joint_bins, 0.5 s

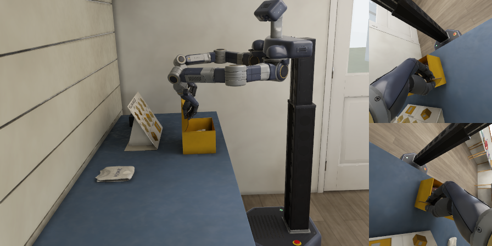R joints 41 92 -91 65 -61 97 41, 521 -222 240, 31 16 -94, -90 37 -24, 0, tips 15 39 125, 20 53 126, 4 54 125, -13 52 123, -28 50 109. L joints 39 93 -93 64 -59 95 41, 523 209 239, 31 -17 -94, 90 36 23, 1, tips 15 -41 123, 21 -55 124, 4 -57 125, -12 -55 122, -27 -55 109. Torso joints 637. Base. Camera 497 1955 728, 2 -96 -29, -100 -1 -4

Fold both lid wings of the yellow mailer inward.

151 129 129 171 131 94 194 0 128 128 128 128 128 128 128 128 128 128 128 128 128 128 128 150 130 129 171 131 92 194 0 128 128 128 128 128 128 128 128 128 128 128 128 128 128 128 128 128 128 128
